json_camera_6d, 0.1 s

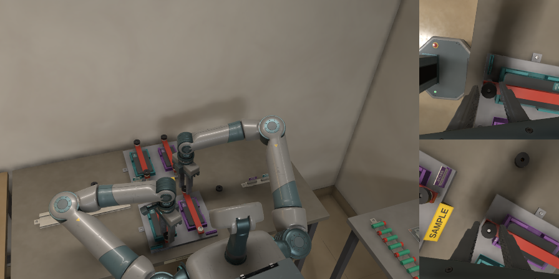R -106 211 1759, -5 76 65, 64 52 -56, 41. L -164 371 1567, -5 76 65, -62 -53 58, 43. Base. Camera 1379, 5 -76 -65
{"right": {"position": [-0.106, 0.211, 1.759], "rotation": [0.765, -0.385, 0.516, 0.642, 0.522, -0.562], "gripper": 0.041}, "left": {"position": [-0.164, 0.371, 1.567], "rotation": [-0.782, 0.375, -0.498, -0.621, -0.532, 0.576], "gripper": 0.043}, "base": [0.000, 0.000, 0.000]}

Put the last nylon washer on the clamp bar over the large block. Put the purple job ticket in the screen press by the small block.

{"right": {"position": [-0.104, 0.203, 1.753], "rotation": [0.731, -0.412, 0.544, 0.681, 0.500, -0.536], "gripper": 0.041}, "left": {"position": [-0.166, 0.361, 1.560], "rotation": [-0.771, 0.384, -0.508, -0.634, -0.531, 0.562], "gripper": 0.043}, "base": [0.000, 0.000, 0.000]}
